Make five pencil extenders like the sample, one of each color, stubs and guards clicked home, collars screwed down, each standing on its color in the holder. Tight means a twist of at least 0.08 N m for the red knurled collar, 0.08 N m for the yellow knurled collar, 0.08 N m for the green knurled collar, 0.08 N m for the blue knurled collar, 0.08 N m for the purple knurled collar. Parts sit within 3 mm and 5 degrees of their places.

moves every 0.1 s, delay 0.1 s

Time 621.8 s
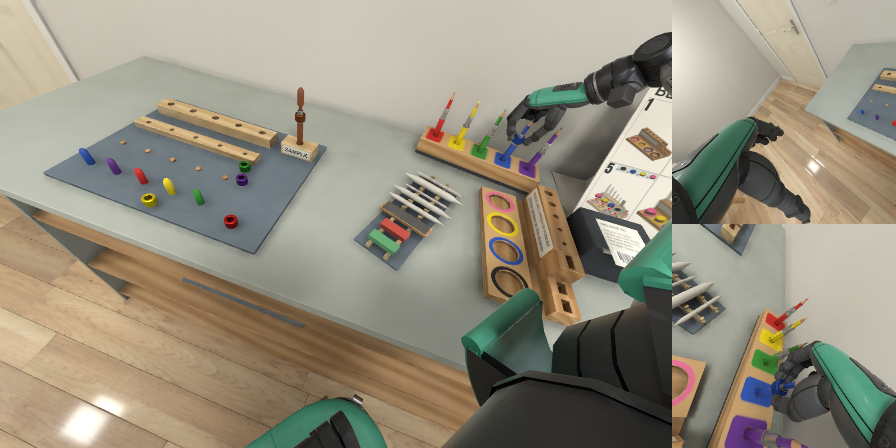C549 R616572388510599509437499578018t514530625i524562625m507563626r490540566l478539560e613533284 L384480273500600500575499434096t515512623i521394624m504394625r487393622l472396602e391493201 E468539

R499500502501549500500t501513496i499497499m499492497r500500497
R499500502501549499500l501500497
R499499501501550499500i499496499m499492497r500500497l501500497
R500499502500553500500t500510497r500500497
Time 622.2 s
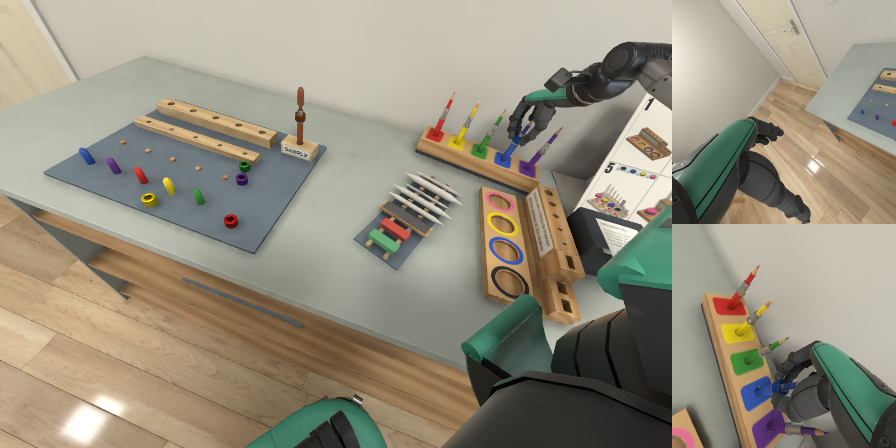C549 R615572388513599500503499600015t515533624i524562625m506563626r490540563l479539557e615531280 L385480273500600500575500434096t515512623i521394624m504394625r487393622l472396602e391493201 E468539

R500499502500557500500m500491497l500500498
R501499502500559499500r500500497l500500498
R501499502500559499500
R501499502500558499500m500492497r500500497l500501498
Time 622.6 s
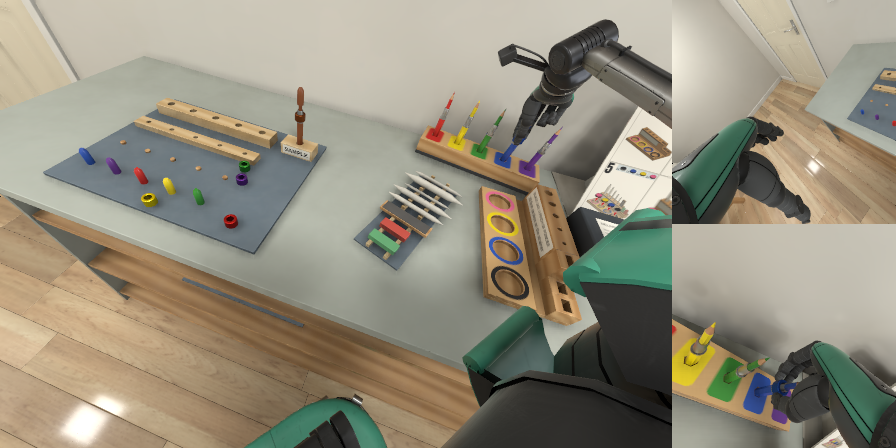C549 R615572388508599491575500567015t515532624i523562625m506562626r491540560l479539554e607532294 L385480273500600500575500434096t515512623i521394624m504394625r487393622l472396602e391493201 E468539

R501499501500557499500e458501549
R500499499499540499500
R499498499499517499500r499501499l500501498
R500500498499504500500t500510497i500498499m499493497
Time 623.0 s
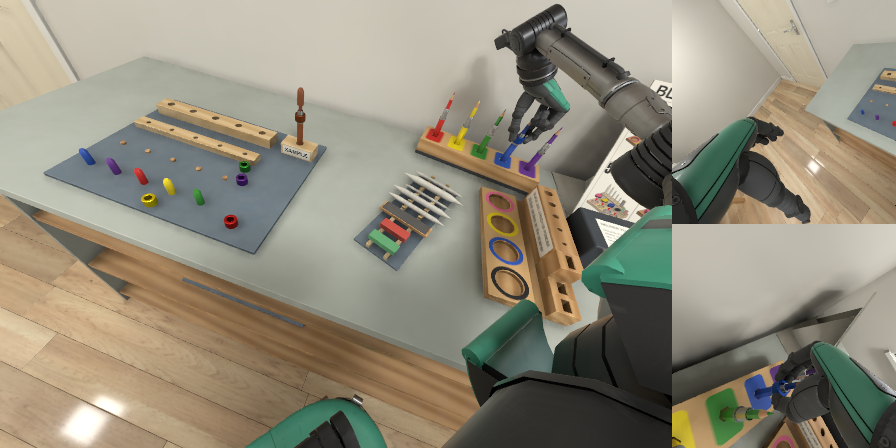C549 R615572389501599488600500507015t515532624i523561625m507562626r491540558l479540553e595532307 L384480273500600500575500434096t515512623i521394624m504394625r487393622l472396602e391493201 E468539

Rt500508498i500499499m499494497
Ri500499500r500502499
Rt500507498i500499500m500495498r500501500
R500499500500499500500t500503499i500499500m500498499
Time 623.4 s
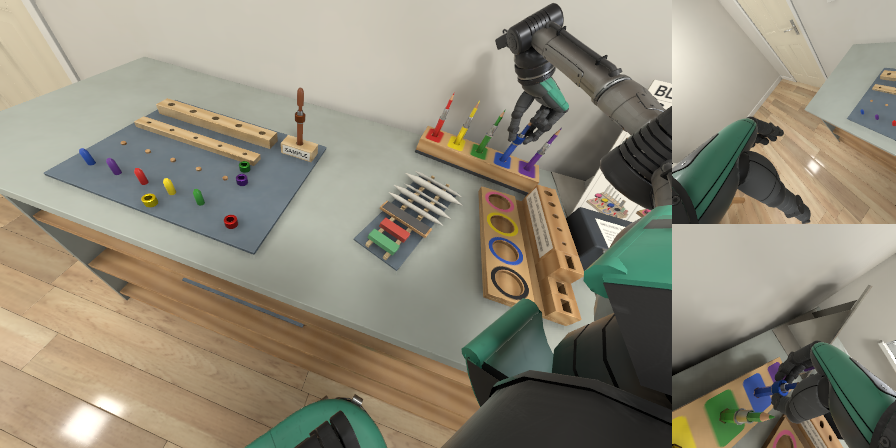C549 R615573389500599487600500506016t515532624i524562625m506562626r490542557l478541551e595532308 L384480273500600500575500434096t515512623i521394624m504394625r487393622l472396602e391493201 E468539

R500499500500496500500t500499500i500500499m500500501r500499500
R500500500500479500500t500499500i500501500m500501500r500499500
R500500499500458500500t500498500i500502500m500502500
R500499497500446500500t500498500i500503500m500502499
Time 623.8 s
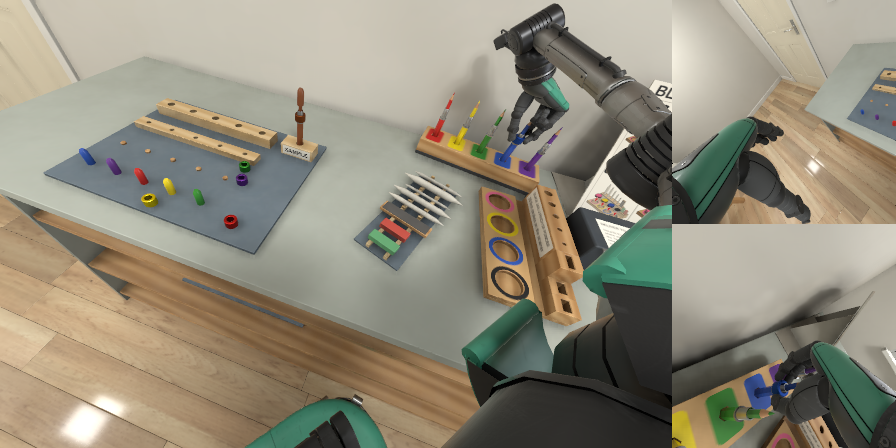C549 R615573389503599488597500526018t515530624i524562625m506564626r490541557l478541551e602532300 L384480273500600500575499434096t515512623i521394624m504394625r487393622l472396602e391493201 E468539

R499499497500442500500i500501500
R499500497500441501500m500502500r500500501l500500501e528500455
R499500498500441501500i500500501r500499502l500499503
R499500498501445501500i500501501m500501500r500499506
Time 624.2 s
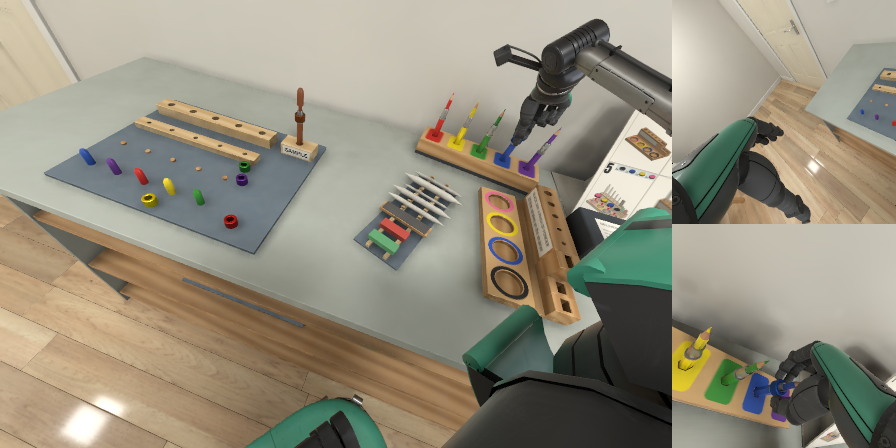C549 R615572388512599494546499589022t515528624i524564625m506566626r490541557l478541552e614532283 L384480273501600500575499434096t515512623i521394624m504394625r487393622l472396602e391493202 E468539

R500499498501449501500i500501500
R501499498501451501500i500501500l501498503
R502499498500451501500r500500502l501498503
R502499499500451501500r500500502
